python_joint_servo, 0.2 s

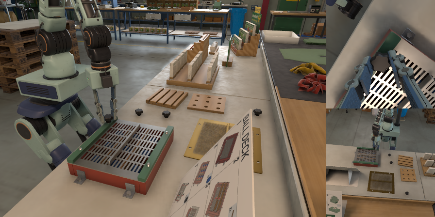R joints 17 16 -8 133 5 32 -170, 342 -144 92, 0 0 -100, 64 77 0, 31. Torso joints 339. Base. Camera 767 -768 500, -28 84 -46, 95 32 0
arm.servo_j([0.302, 0.275, -0.143, 2.314, 0.079, 0.555, -2.960])
arm.gripper.move(0.031)
torso.move(0.339)
base.move(0.000, 0.000, 0.000)

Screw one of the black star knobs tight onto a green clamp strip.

arm.servo_j([0.229, 0.278, -0.223, 2.315, 0.120, 0.556, -2.587])
arm.gripper.move(0.000)
